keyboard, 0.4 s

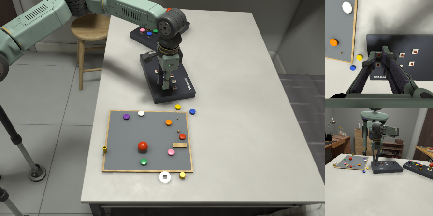R 58 716 731, 0 100 0, -27 0 96, 13. Camera 789, 5 76 65, 100 -7 0

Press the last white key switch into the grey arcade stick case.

> d2 f5 x6
